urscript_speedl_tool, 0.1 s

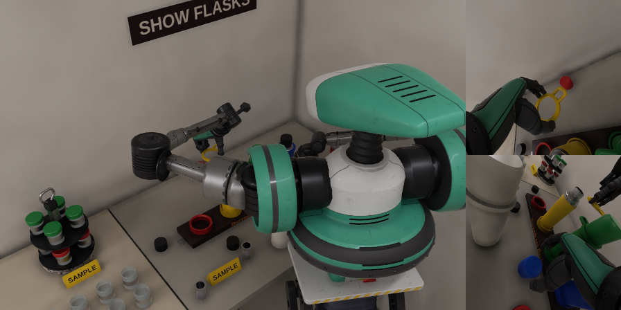R 139 1027 1157, 0 100 -1, -100 0 2, 78, tips 15 0 124, 23 94 125, 7 93 125, -10 41 65, -22 39 59. L -104 904 1231, 1 100 2, 76 1 -65, 61, tips 15 -9 124, 24 -85 126, 6 -85 125, -10 -43 56, -22 -42 51. Base. Camera 1116, -2 60 80, 100 3 0

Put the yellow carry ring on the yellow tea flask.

speedl(in_tool([0.000, 0.000, 0.000, 0.00, 0.00, 0.00]), a=5) # right
rq_move(46) # right
set_thumb([0.000, 0.000, 0.000]) # right
set_index([0.000, 0.000, 0.000]) # right
set_middle([0.000, 0.000, 0.000]) # right
set_ring([0.000, 0.000, 0.000]) # right
set_little([0.000, 0.000, 0.000]) # right
speedl(in_tool([-0.062, 0.145, -0.093, 0.00, -0.05, -0.69]), a=5) # left
rq_move(131) # left
set_thumb([0.000, 0.000, 0.000]) # left
set_index([0.000, 0.000, 0.000]) # left
set_middle([0.000, 0.000, 0.000]) # left
set_ring([0.000, 0.000, 0.000]) # left
set_little([0.000, 0.000, 0.000]) # left
set_base([0.000, 0.000, 0.00])
